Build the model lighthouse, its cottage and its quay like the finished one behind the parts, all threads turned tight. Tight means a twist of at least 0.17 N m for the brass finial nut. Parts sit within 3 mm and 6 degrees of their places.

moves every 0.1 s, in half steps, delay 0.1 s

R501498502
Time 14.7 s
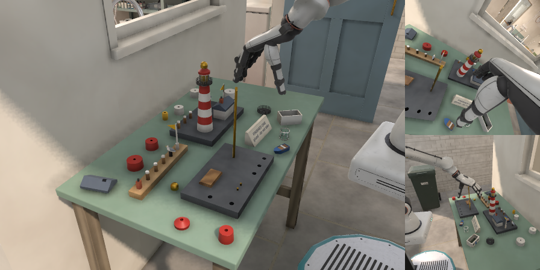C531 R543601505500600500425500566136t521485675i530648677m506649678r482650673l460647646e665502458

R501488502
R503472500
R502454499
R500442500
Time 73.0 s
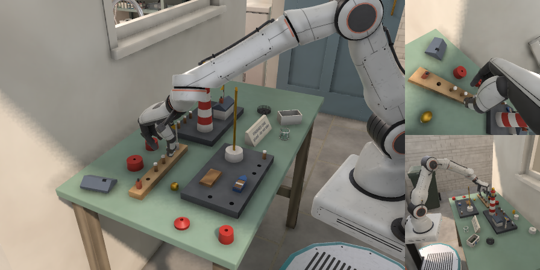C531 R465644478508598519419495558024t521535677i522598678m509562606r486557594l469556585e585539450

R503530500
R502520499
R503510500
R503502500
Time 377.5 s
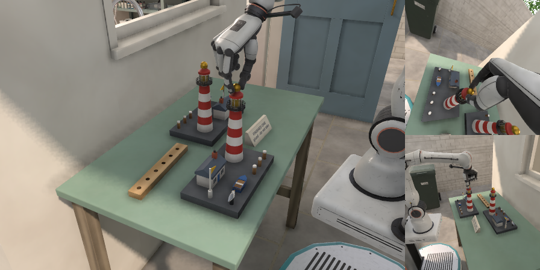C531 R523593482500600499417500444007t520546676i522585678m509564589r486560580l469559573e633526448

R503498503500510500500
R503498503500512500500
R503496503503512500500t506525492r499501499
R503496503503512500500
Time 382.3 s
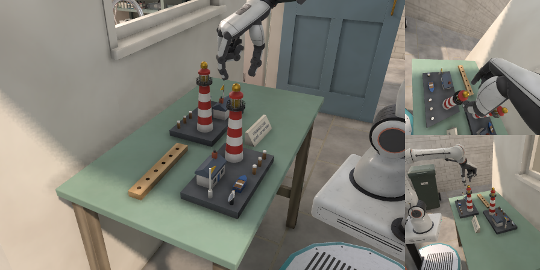C531 R525581481500600500405500470038t521526676i521608678m509562605r486557594l470556584e642528442

R557436480
R564460479
R558478481
R545490484
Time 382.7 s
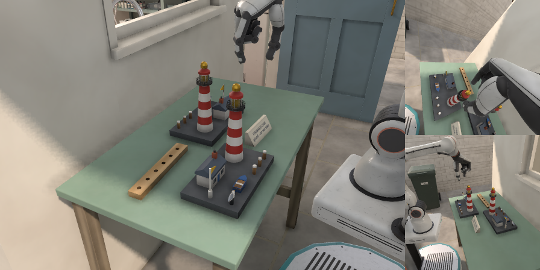C531 R538569477499600500404499470038t521526676i521608678m509562605r486557594l470556584e649530436

R527498492
hold
hold
hold
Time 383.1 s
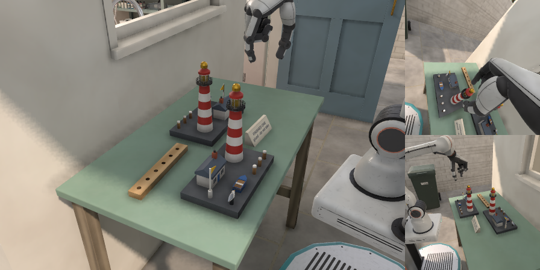C531 R542568475499600500405499470038t521526676i521608678m509562605r486557594l470556584e654531433

hold
hold
hold
hold
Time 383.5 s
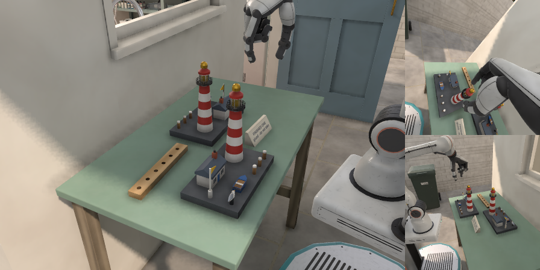C531 R542568475500600500405500470038t521526676i521608678m509562605r486557594l470556584e653531433

hold
hold
hold
hold
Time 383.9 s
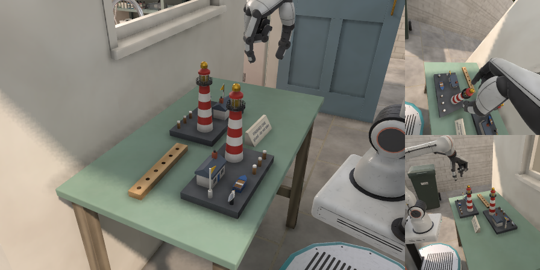C531 R542568475500600500405500470038t521526676i521608678m509562605r486557594l470556584e653531433

done
